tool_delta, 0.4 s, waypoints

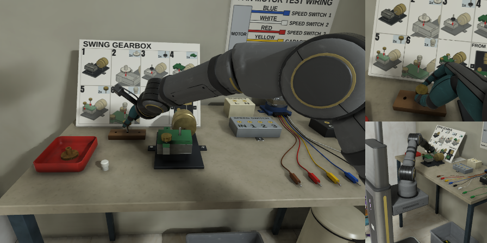R -155 277 575, -63 76 15, 19 -3 98, 10, tips 13 22 104, 13 54 105, 5 36 57. Base. Camera 1179, 2 42 91, 100 -4 0

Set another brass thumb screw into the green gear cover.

R490483430501501499490t501513496i502487496m500500497 B500500500
